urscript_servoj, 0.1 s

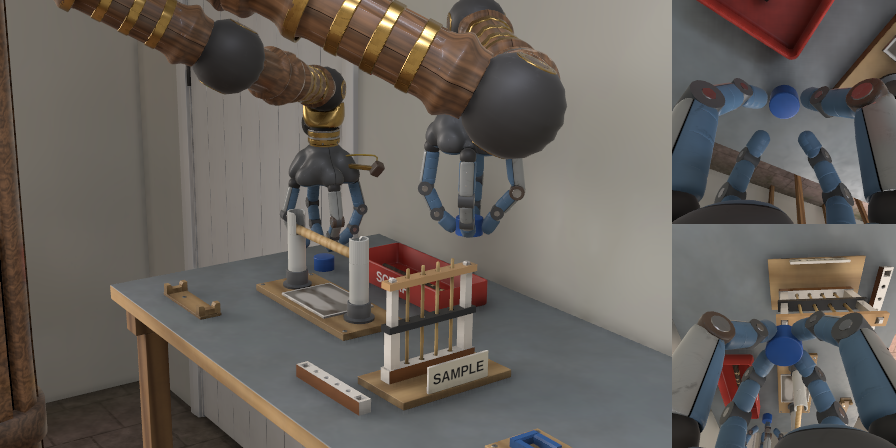R joints 63 64 -93 114 65 -98 -74, 600 -294 228, 0 0 -100, -54 84 0, 32, tips 0 -25 178, 25 0 178, 0 27 178, -26 0 178. L joints -40 61 92 67 -64 -77 34, 774 196 64, 0 0 -100, -43 -91 0, 55, tips 0 37 179, 38 0 179, 0 -37 179, -38 0 178. Torso joints 515. Base. Camera -627 -1276 676, 67 69 -28, 72 -70 0
servoj([1.0998, 1.1141, -1.6161, 1.9838, 1.1284, -1.7112, -1.2841]) # right
rq_move(214) # right
set_thumb([0.000, -0.025, 0.178]) # right
set_index([0.025, 0.000, 0.178]) # right
set_middle([0.000, 0.027, 0.178]) # right
set_ring([-0.026, 0.000, 0.178]) # right
servoj([-0.6903, 1.0719, 1.6117, 1.1714, -1.1161, -1.3466, 0.5885]) # left
rq_move(183) # left
set_thumb([0.000, 0.037, 0.179]) # left
set_index([0.038, 0.000, 0.179]) # left
set_middle([0.000, -0.037, 0.179]) # left
set_ring([-0.038, 0.000, 0.178]) # left
set_torso([0.515])
set_base([0.000, 0.000, 0.0000])

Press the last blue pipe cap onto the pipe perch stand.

rq_move(233) # right
set_thumb([-0.002, 0.002, 0.163]) # right
set_index([-0.012, -0.001, 0.151]) # right
set_middle([-0.001, -0.009, 0.156]) # right
set_ring([0.015, -0.001, 0.149]) # right
servoj([-0.6769, 1.0527, 1.6118, 1.1356, -1.1053, -1.3242, 0.6037]) # left
set_middle([0.000, -0.038, 0.179]) # left
set_base([0.000, 0.000, -0.0001])
